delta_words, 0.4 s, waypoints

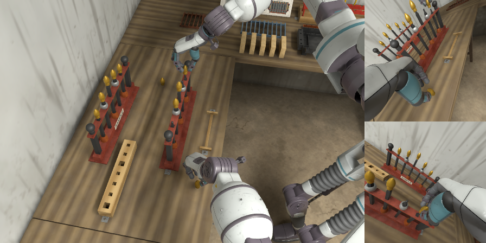R 12 938 1057, 0 100 0, -98 0 19, 11, tips 21 43 153, 34 74 154, 9 75 154. L 56 1103 633, 0 100 -1, 63 -1 -78, 25, tips 21 -35 153, 33 -81 154, 9 -81 155. Camera 1172, 0 77 63, 100 0 0

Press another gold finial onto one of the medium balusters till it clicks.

R right 1 down 8 close 11t501517494i498491497m500490495 L right 1 down 34 tipaway 1t500500500i500500500m500499500
